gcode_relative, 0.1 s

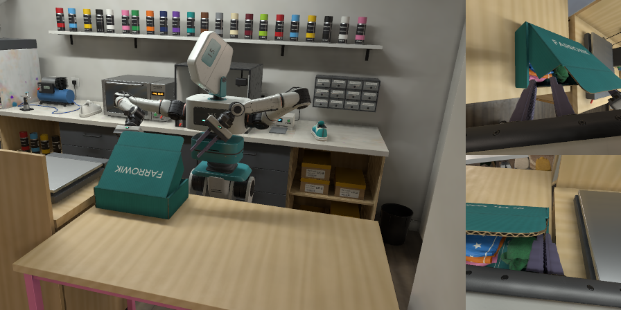R 524 -318 175, 77 3 -64, -2 -100 -7, 2. L 473 43 233, 38 -57 -73, 15 -74 66, 28. Base. Camera 1939 622 747, -91 -26 -32, -28 96 4

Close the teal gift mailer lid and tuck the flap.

T1 G91 G1 X0.0 Y0.0 Z0.0 A0.0 B0.0 C0.0 S4.9
T2 G91 G1 X0.5 Y0.6 Z1.9 A-3.3 B2.0 C-0.4 S28.5
